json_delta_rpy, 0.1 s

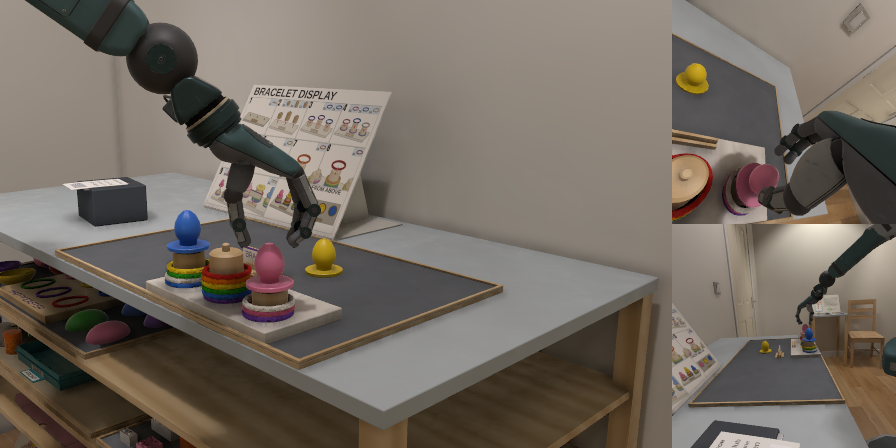R 533 72 923, 1 0 -100, 99 12 1, 43, tips 16 17 124, 24 75 126, 6 75 125. Base. Camera 551 -781 1135, 7 97 -23, 100 -7 0

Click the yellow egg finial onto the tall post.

{"arm": {"position": {"x": 6.4, "y": 15.6, "z": 1.6}, "rotation": {"roll": 0.1, "pitch": 0.0, "yaw": 2.1}, "grip": 0.51, "thumb": {"thumb_x": 0.8, "thumb_y": 1.2, "thumb_z": 0.9}, "index": {"index_x": 0.9, "index_y": -1.1, "index_z": 0.9}, "middle": {"middle_x": 0.0, "middle_y": -1.8, "middle_z": 0.8}}}
